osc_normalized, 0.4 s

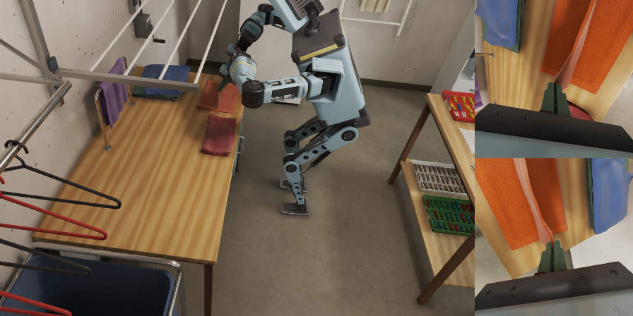R 537 -109 916, 48 0 -88, 88 -1 48, 3. L 545 116 915, 48 0 -87, -87 0 -48, 3. Base. Camera 321 1770 1994, 5 -73 -69, -99 -12 6

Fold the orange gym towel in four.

[0.340, 0.003, 0.286, 0.002, -0.241, -0.003, 0.99, 0.346, 0.004, 0.287, 0.006, -0.237, 0.001, 1.00, 0.000, 0.000, 0.000]
